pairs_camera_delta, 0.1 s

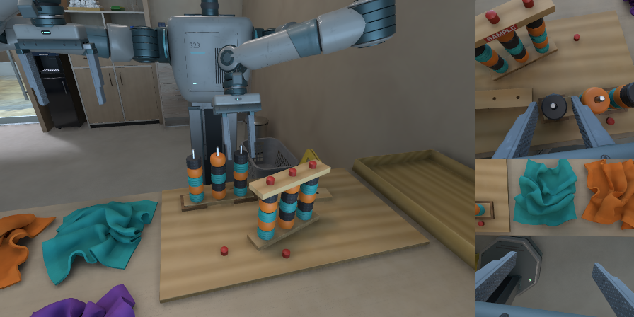R -416 -150 635, -1 87 49, -99 4 -10, 128. L 8 -11 716, 8 99 10, -97 10 -21, 56. Base. Camera 495, 2 -87 -48

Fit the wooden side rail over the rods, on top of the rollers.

R: position x=+0 y=+0 z=+0 rotation rx=-0.1 ry=+0.0 rz=+0.1 | L: position x=+0 y=-4 z=-3 | base forward=+0 left=+0 turn_left=+0.0
